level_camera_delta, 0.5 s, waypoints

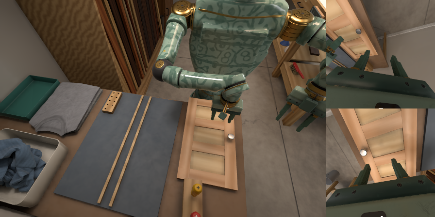R 237 626 405, 2 100 0, -97 2 26, 60. L 436 523 316, -24 94 -25, 72 0 -69, 60. Base. Camera 1569, -3 80 60, 100 3 0

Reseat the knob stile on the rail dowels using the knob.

done
